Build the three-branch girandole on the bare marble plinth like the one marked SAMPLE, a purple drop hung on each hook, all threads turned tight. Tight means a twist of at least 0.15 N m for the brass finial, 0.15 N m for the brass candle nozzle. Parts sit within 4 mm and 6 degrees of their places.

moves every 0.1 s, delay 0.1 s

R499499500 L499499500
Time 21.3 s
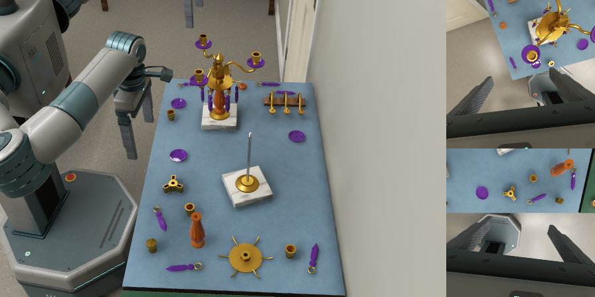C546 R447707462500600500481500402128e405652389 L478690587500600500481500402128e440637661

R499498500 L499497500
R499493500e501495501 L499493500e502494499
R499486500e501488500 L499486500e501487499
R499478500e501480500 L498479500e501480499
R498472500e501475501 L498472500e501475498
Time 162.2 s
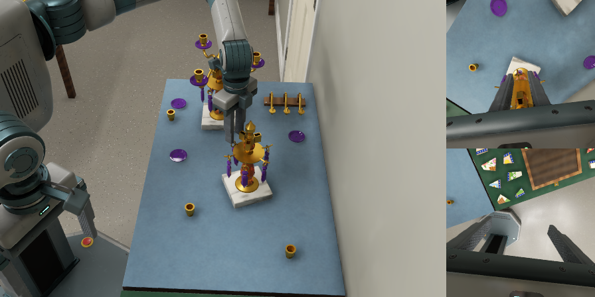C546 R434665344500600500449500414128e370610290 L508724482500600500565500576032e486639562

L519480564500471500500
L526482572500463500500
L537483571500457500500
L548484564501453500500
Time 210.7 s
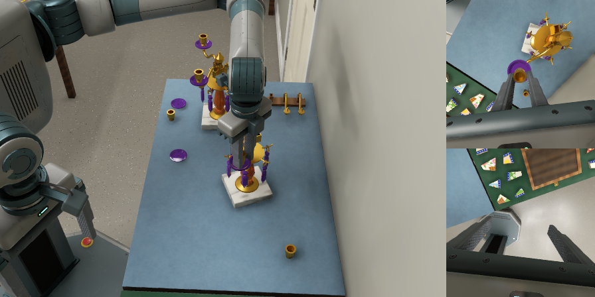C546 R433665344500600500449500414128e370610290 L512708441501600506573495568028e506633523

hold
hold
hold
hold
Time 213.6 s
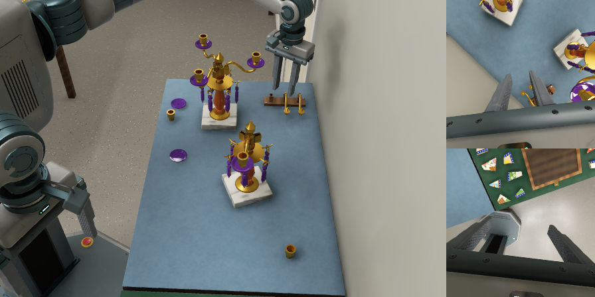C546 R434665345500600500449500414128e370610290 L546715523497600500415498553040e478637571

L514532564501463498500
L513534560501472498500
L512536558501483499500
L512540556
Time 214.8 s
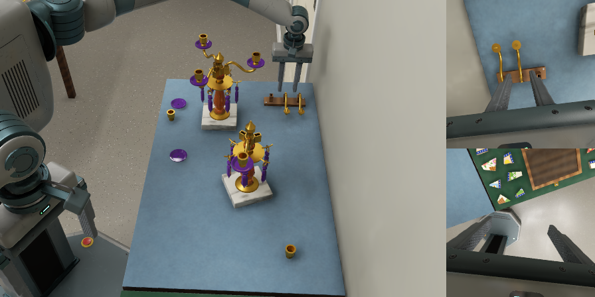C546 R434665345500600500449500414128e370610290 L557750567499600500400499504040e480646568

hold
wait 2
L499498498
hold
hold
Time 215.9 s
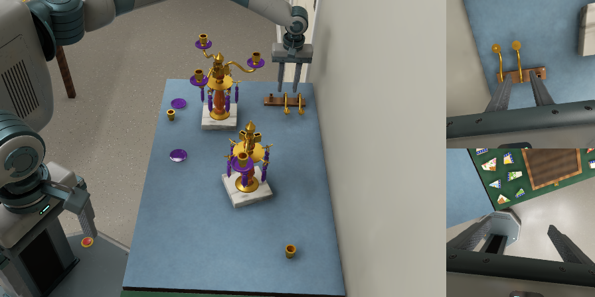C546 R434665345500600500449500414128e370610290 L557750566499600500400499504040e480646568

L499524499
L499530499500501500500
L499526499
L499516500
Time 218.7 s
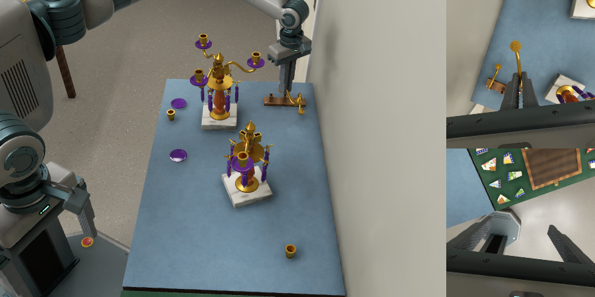C546 R434665345500600500449500414128e370610290 L550728537501600499418500443008e474639574

L478457428498452500500e515492486
L478457428499453500500e520490480
L478456428499453500500e523489477
L477458427499455500500e528487470
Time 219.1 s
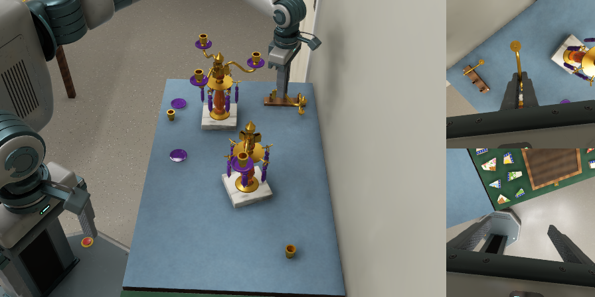C546 R434665345499600500449500414128e370610290 L543714514503600499459500409008e478636570

L476462426499457500500
L475472429499461500500
L475485434499466500500
L479500447500474500500
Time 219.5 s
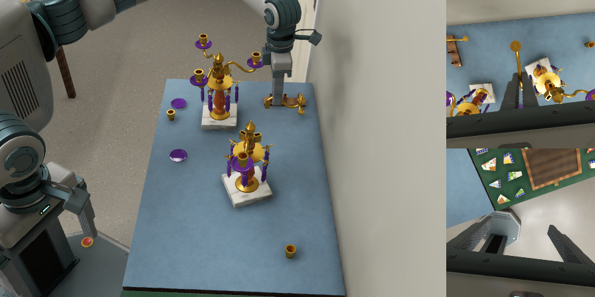C546 R434665345500600500449500414128e370610290 L536701490503600500507500400008e487632561

L485512465500483500500
L491515481500490500500
L495510492499495500500
hold
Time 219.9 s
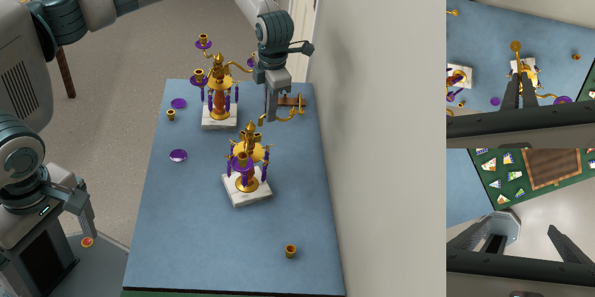C546 R434665344500600500449500414128e370610290 L530703476503600502530501405008e493632552

L498500500
hold
L499499500
hold
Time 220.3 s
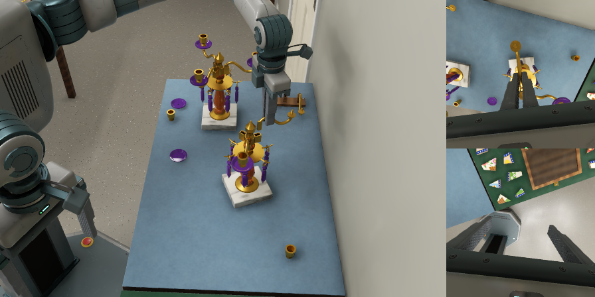C546 R434665345500600500449500414128e370610290 L530705475503600501532500405008e493633552

hold
hold
L499499501
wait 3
L497501498
L495504497501501500500
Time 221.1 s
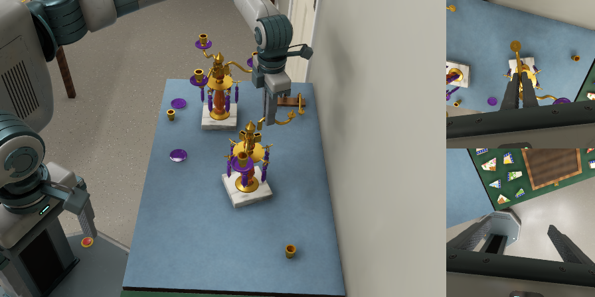C546 R434665345500600500449500414128e370610290 L530705475503600501532500405008e493633552

L495506497
L496506499
L498509500
L498512500e502501497
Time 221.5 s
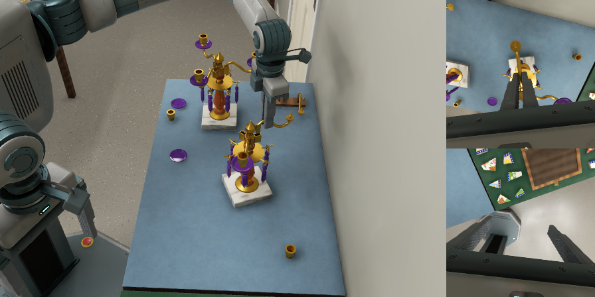C546 R434665344500600500449500414128e370610290 L529707474503600502531501405008e493633551

L498515500
L498516500
L498512500
hold
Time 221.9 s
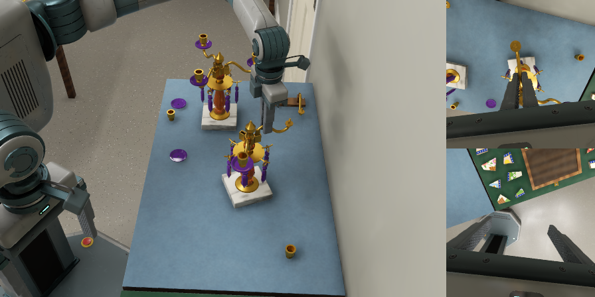C546 R434665345500600500449500414128e370610290 L529713474503600502531501405008e493634551

hold
hold
hold
L499499500500500500540
L499499500500500500540
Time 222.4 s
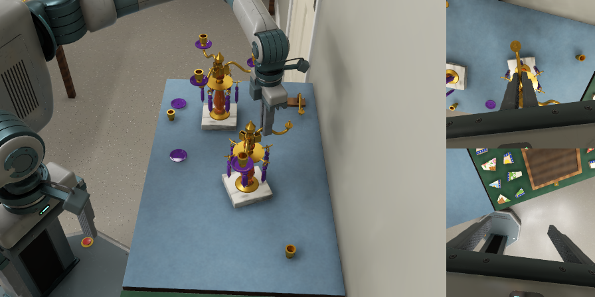C546 R434665345500600500449500414128e370610290 L529714474503600502531501405008e494635551

L499498500500500500540
L499498500500500499526
hold
hold
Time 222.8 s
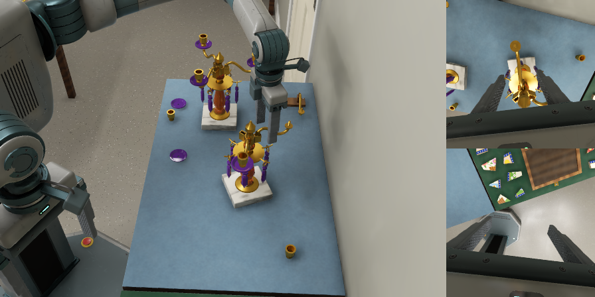C546 R434665345500600500449500414128e370610290 L529713474503600502531501405072e494635551

L498493500
L498483500
L496466502
L493449505
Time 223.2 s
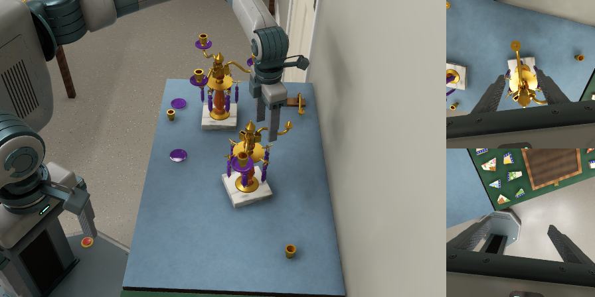C546 R434665345500600500449500414128e370610290 L529711475503600502531500405072e493634551

L487439514
L480437526
L477445542
L478456558
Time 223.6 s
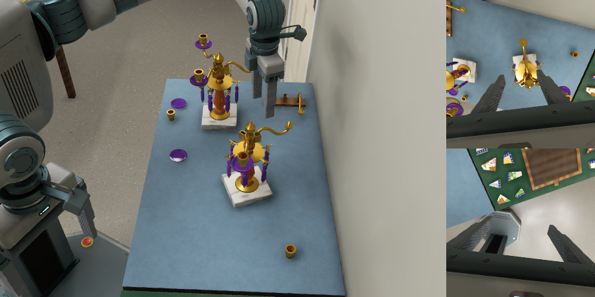C546 R434665344500600500449500414128e370610290 L525692480504600501531500405072e490630556

L481469571
L483480579
L484488582501500501500
L481494582501501501500
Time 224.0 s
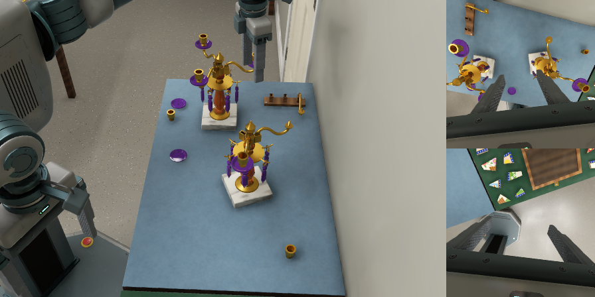C546 R434665345500600500449500414128e370610290 L519682503504600501531500405072e476631572

L476498580501502501500
L470501578e439524536
L462503575501502501500e438528532
L454504570500502501500e432524530
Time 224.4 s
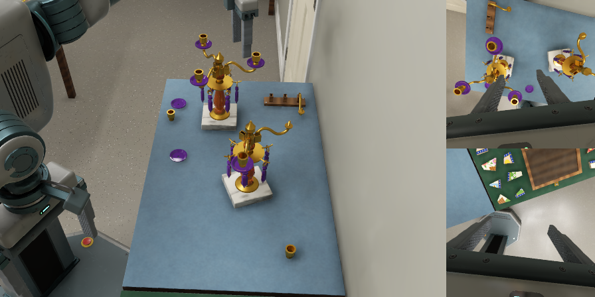C546 R434665345500600500449500414128e370610290 L512681529503600501530500404072e457637586

L447506564500503501500e423511529
L440507559e415494526
L435509554501503501500e407477522
L432510549e402463514
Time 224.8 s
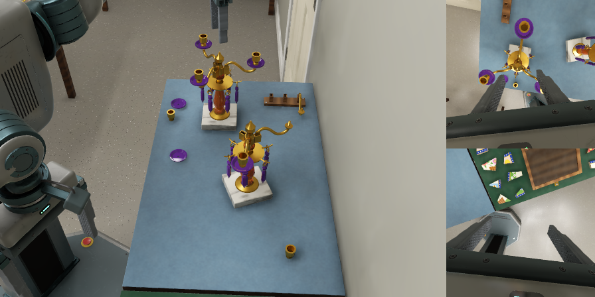C546 R434665345499600500449500414128e370610290 L495684551502600500527500404072e431643597

L430513544501503500500e402467506
L429518541500503500500e403484499
L431526537500503500500e412501492
Re501501500 L435537532500503501500e418512488
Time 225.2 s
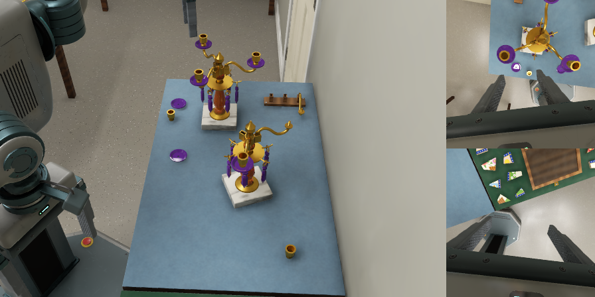C546 R434665345500600500449500414128e370610290 L473689566502600501523500403072e398634600

Re501501500 L443549526e431518486
Re501501500 L456560518500503501500e448523486
L471570509e467527490
L486577502500503501500e488531495
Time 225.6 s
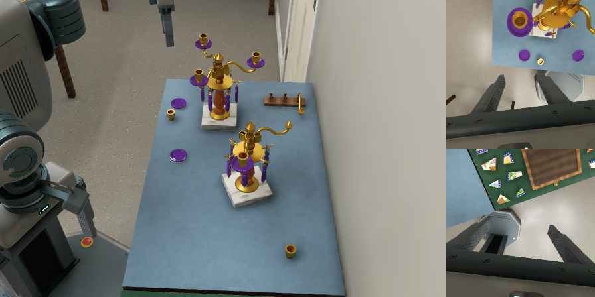C546 R434665345500600500449500414128e370610290 L455706574502600500520500402072e374639597

L499579496500503501500e508519502
L508580493e530501508
L514579490500502500500e541498511
L516577489500502500500e544512509
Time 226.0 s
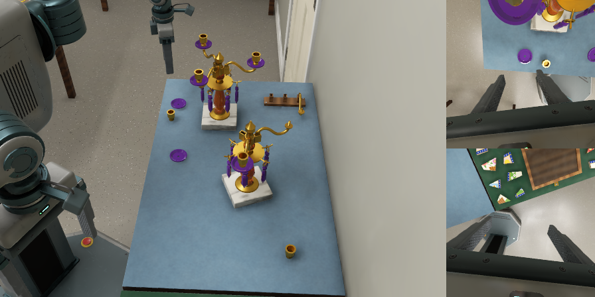C546 R434665345500600500449500414128e370611290 L455732573500600500518500402072e374646596

L515570490e539526505
L512559492e531528502
L507542495500501499500e521521500
L503523497e511511500
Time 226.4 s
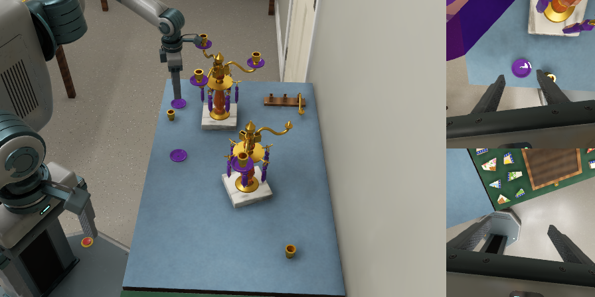C546 R434665345500600500449500414128e370610290 L460755570500600500516500401072e387651599

Le504507499
hold
L499499500500500500500
hold
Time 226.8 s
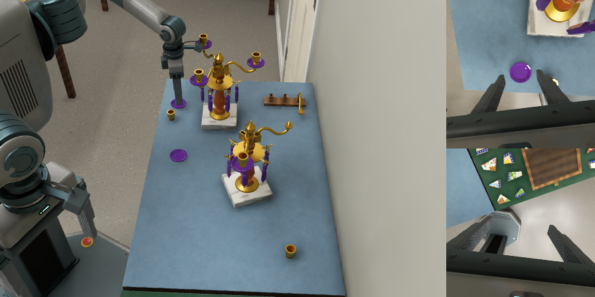C546 R434665345500600500449500414128e370610290 L460760570500600500515500401072e390654598

L499501500
L500511500
L500522500
L499527500e509515498
L499524501
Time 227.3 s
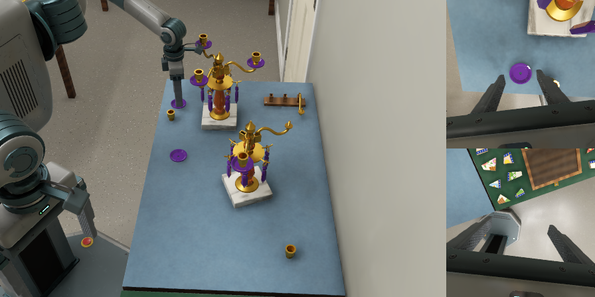C546 R434665345500600500449500414128e370610290 L461763570500600500515500401072e391656598

L499515500
hold
hold
hold
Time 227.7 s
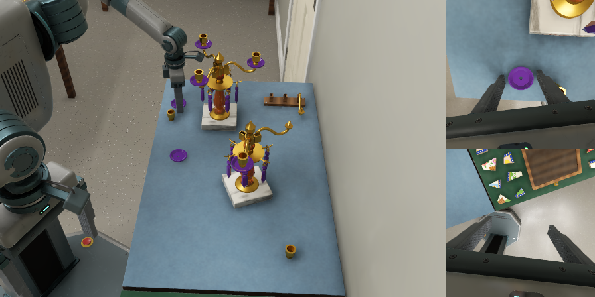C546 R434665345500600500449500414128e370610290 L461769570500600500515500401072e393659598

L499499500500500500476
hold
hold
hold
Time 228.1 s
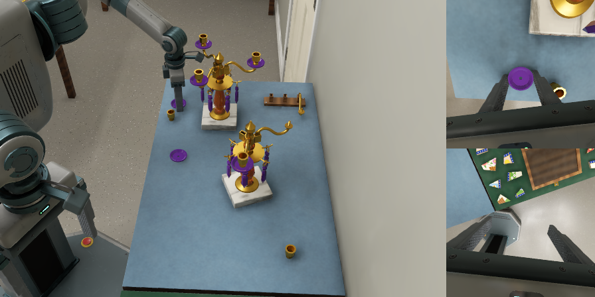C546 R434665345500600500449500414128e370610290 L461769570500600500515500401055e393659598

L499497500
L499488500500500500492
L499475499
L498457500e489480502
L497441500e483473502
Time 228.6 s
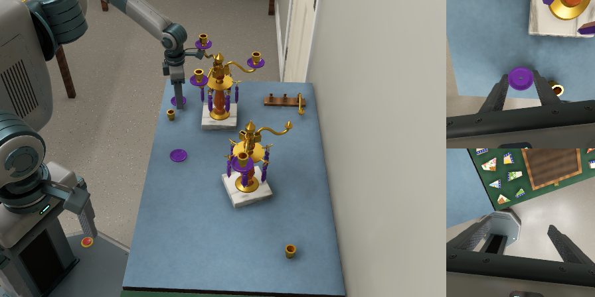C546 R434665345500600500449500414128e370610290 L461765570500600500515500401055e392657598

L495429501e479469501
L494422502e478466500
L492419503e476464499
L493418502e480465498
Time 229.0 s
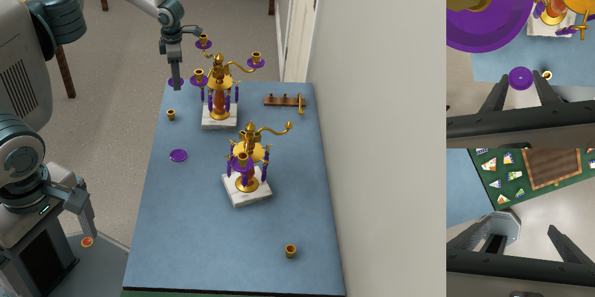C546 R434665345500600500449500414128e370610290 L460742571500600500516500401055e386648599

L497424498500501500500e488470499
Re500499500 L505430491500502501500e502475501
L519438480e524479505
Re500500500 L532443471500503501500e546485508
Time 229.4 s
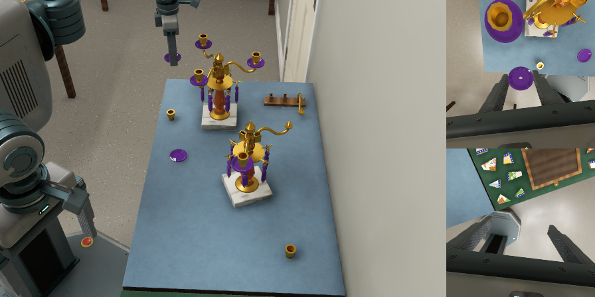C546 R434665345500600500449500414128e370610290 L460718570500600500514500401055e380637598

L543450462499503501500e565489507
L550456456499504501500e575494506
L553461452499503501500e583497502
L554464449499503501500e589500496
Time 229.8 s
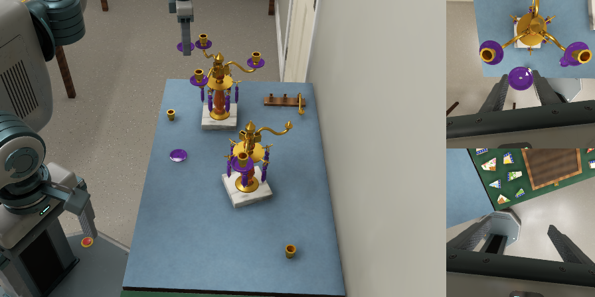C546 R434665345499600500449500414128e370610290 L474701558499600500511500401055e398633600

L554469446499503501500e589501491
L553473443499504501500e592503483
L551478440499504501500e590504477
L549483437499504500500e588505470
